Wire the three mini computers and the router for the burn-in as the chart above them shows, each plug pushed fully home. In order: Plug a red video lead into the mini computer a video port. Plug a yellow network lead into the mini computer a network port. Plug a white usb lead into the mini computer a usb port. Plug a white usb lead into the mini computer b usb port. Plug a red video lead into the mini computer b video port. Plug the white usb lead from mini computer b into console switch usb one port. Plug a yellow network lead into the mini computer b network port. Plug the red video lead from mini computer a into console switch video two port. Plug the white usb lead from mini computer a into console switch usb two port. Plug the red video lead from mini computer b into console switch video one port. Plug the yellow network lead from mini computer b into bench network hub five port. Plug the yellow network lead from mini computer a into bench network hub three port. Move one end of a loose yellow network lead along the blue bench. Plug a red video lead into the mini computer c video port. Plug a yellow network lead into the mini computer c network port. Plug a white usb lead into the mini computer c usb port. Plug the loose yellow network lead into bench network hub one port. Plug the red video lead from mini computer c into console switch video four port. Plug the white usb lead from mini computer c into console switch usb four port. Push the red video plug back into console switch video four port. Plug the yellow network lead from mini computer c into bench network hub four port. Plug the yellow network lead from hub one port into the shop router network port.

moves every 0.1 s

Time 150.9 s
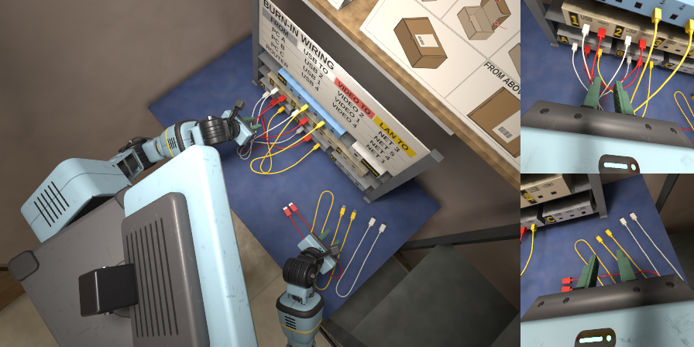C574 R554756276558564550565500424033e522750177 L494748369555570545564500423023e397748339

hold
hold
hold
B499501500
B497506500
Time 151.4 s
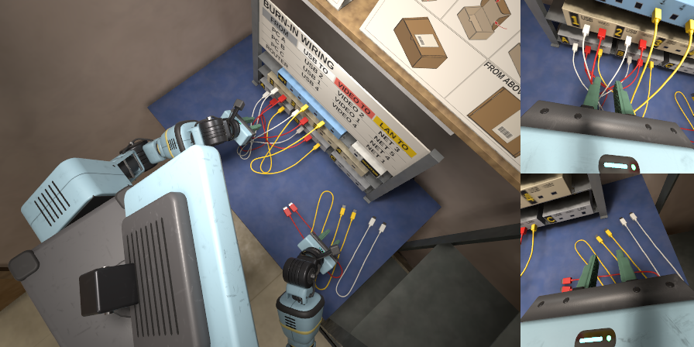C574 R554756276558564550565500424033e522750177 L494748369555570545564500423023e397748339

B494513500
L498500501500500500500 B491520500
B488526500
L499500501 B486530501
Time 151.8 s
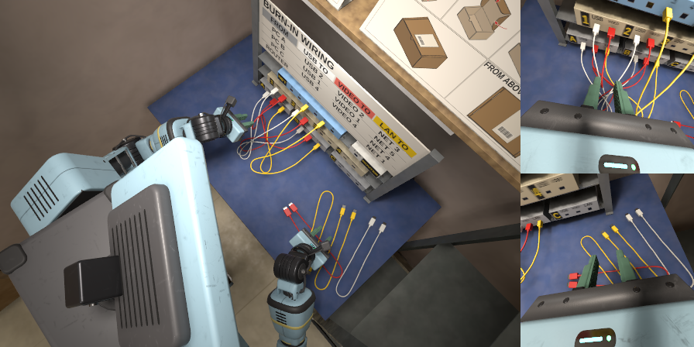C574 R547756279558564550565500424033e514750180 L487748372555570546564500423023e390748343

B485533501
B485534500
B485533500
B485531500
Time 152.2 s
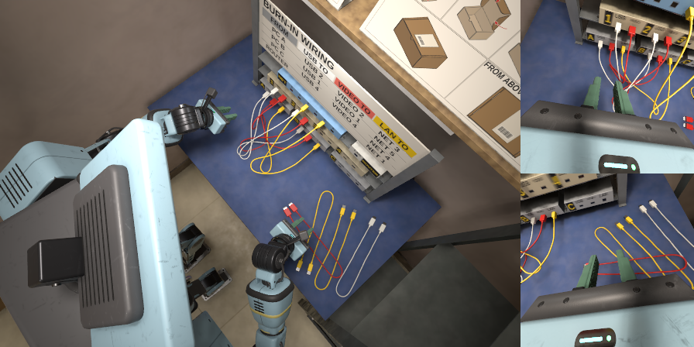C574 R532756286558564550565500424033e500750187 L472748379555570546564500423023e376748349

B487527500
B490523500
B493517500
B496510500
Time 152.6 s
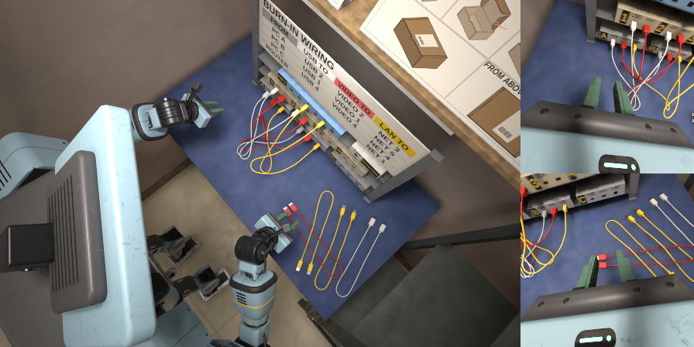C574 R522756291558564550565500424033e490750192 L462748384555570546564500423023e365748354

hold
hold
hold
hold
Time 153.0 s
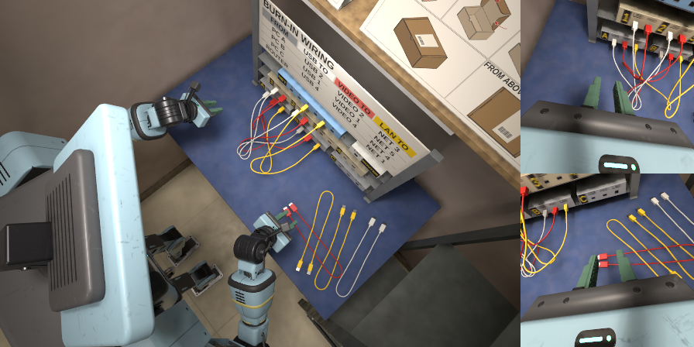C574 R522756291558564550565500424033e489750192 L462748384555570546564500423023e365748354

hold
hold
hold
R500501498499492501493
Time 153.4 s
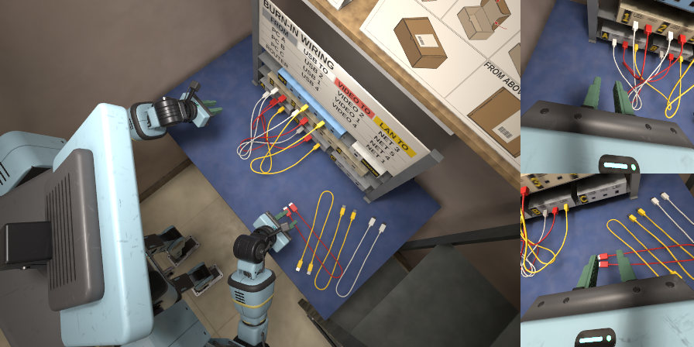C574 R521756291558564550565500424033e489750192 L461748384555570546564500423023e365748354

R500502497498484502500
R500504495497475503500
R499505494496469504500
R499504492495466504500
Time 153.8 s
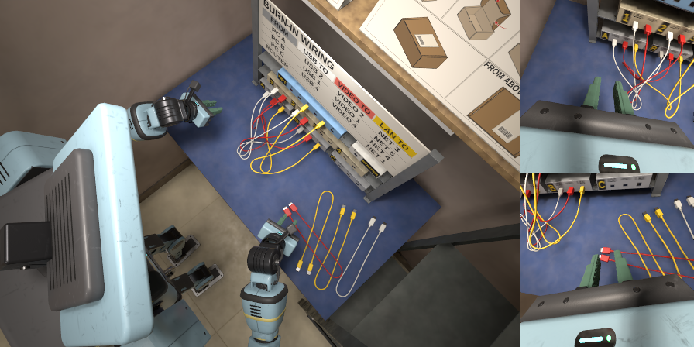C574 R521758290536569563587500451026e497740180 L461748384555570546564500423023e365748354

R500503491495465503500
R500504490495465502500
R500505489494466502500
R500505488494466501500
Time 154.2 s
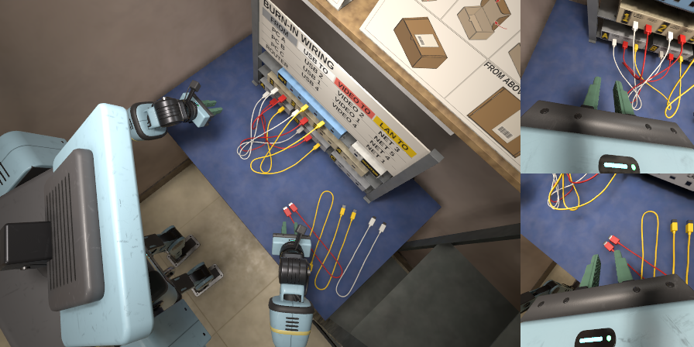C574 R520760286501575566600500499026e508724173 L461748384555570546564500423023e365748354

R500504487495465500500
R500505486495465499500
R500505486495465498500
R500506486495465498500
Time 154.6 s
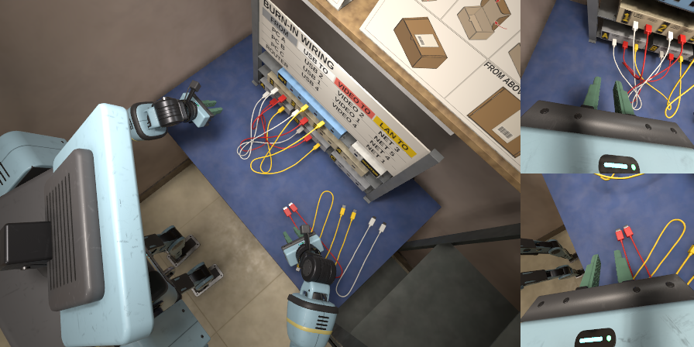C574 R520763280471580552587500549026e512720177 L461748384555570546564500423023e365748354

R500506486495465497500
R502507485496465496500
R503507485496465495500
R503507484497465495500
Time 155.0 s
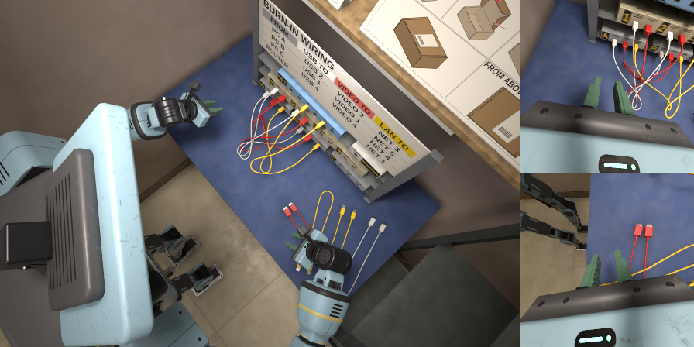C574 R521766274455585527552500586026e516720187 L461748384555570546564500423023e365748354

R504507484498465494500
R505508484498465494500
R506508485499466494500
R506508485500466494500
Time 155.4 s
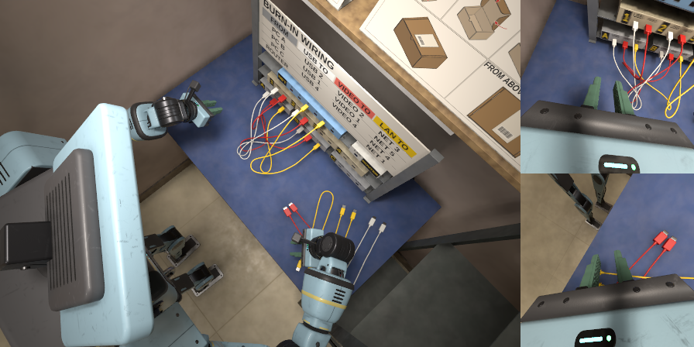C574 R524769267456590501503500600026e518719194 L461748384555570546564500423023e365748354

R506509485501465494500
R507509486501465494500
R508509486502466494500
R508510487503466495500
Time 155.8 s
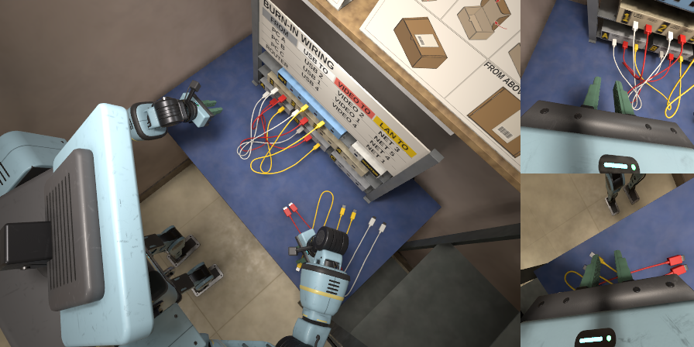C574 R527773261468593483453500588026e519718196 L461748384555570546564500423023e365748354

R508512487503465495500
R508513488504465496500
R508514489505467497500
R506517490504477498500
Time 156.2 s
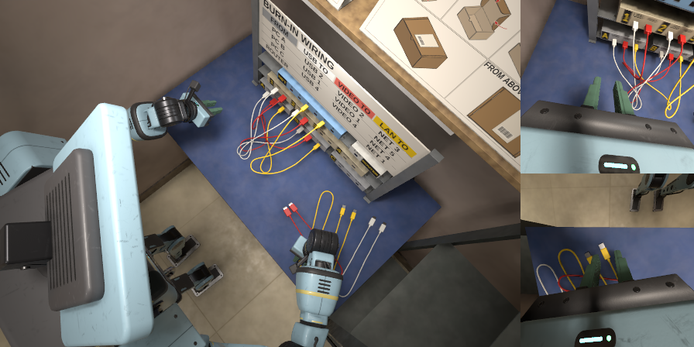C574 R530778256485596477416500554026e519717194 L461748384555570546564500423023e365748354

R504519492502488498500
R502513496501495499500
hold
hold
